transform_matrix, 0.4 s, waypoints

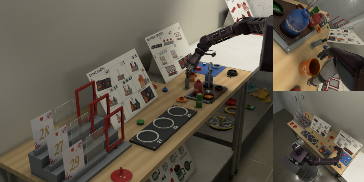R 540 -328 58, 30 -7 -95, 21 98 0, 69, tips 13 -1 105, 20 80 105, 6 80 105, -9 34 55, -18 33 50. Base. Camera -6 1710 926, 37 -82 -43, -92 -40 -2
matrix: -0.930 0.208 0.303 0.540 0.197 0.978 -0.066 -0.328 -0.310 -0.002 -0.951 0.058; gripper: 0.069; thumb: 0.013 -0.001 0.105; index: 0.020 0.080 0.105; middle: 0.006 0.080 0.105; ring: -0.009 0.034 0.055; little: -0.018 0.033 0.050
base: 0.000 0.000 0.000

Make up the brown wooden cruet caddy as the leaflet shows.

matrix: -0.931 0.209 0.299 0.540 0.200 0.978 -0.061 -0.328 -0.305 0.003 -0.952 0.043; thumb: 0.013 -0.002 0.104
